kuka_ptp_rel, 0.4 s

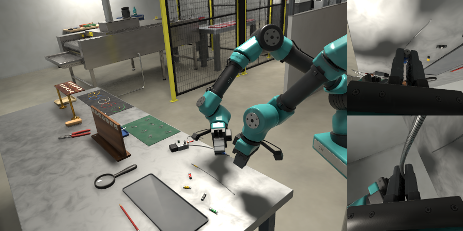R joints -5 47 90 74 50 -35, 665 -4 115, 22 92 -32, -13 -29 -95, 5. L joints -21 35 118 -46 21 13, 609 65 103, 29 -16 -94, 72 69 10, 9. Camera 855 827 673, -4 -91 -42, -99 9 -11

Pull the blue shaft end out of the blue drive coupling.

R: PTP_REL {A1 4.38, A2 1.75, A3 -10.15, A4 -12.63, A5 9.59, A6 -15.28}
R: GRIP(0.0)
L: PTP_REL {A1 2.65, A2 5.64, A3 0.96, A4 -6.94, A5 -3.62, A6 15.43}
L: GRIP(0.4)
